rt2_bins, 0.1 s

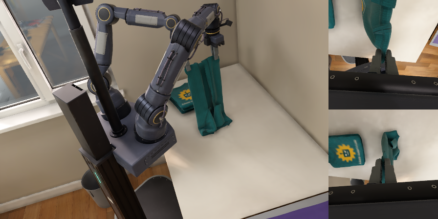R 505 -199 380, 0 0 -100, -32 -95 0, 6. L 361 -145 378, -11 -31 -94, -31 -89 33, 8. Base. Camera -436 -996 1048, 46 65 -60, 70 -68 -20

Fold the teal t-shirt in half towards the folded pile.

0 130 134 122 128 128 128 244 130 135 121 131 127 128 236 128 128 128
